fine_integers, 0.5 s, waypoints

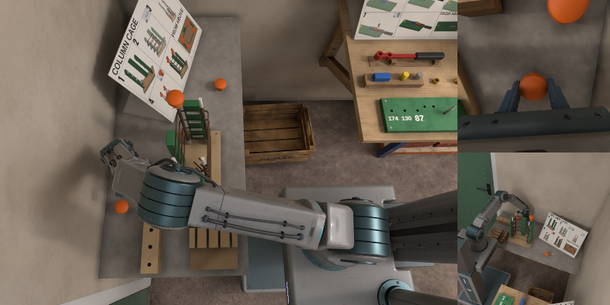R 607 -225 29, 0 0 -100, 100 -2 0, 42. Base. Camera 330 33 1028, -2 -31 -95, -100 3 2
60658,-22469,2908,22422,21994,35,4207,0,0,0

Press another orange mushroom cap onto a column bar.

60211,-22360,10278,22417,21994,33,3213,-9,0,2
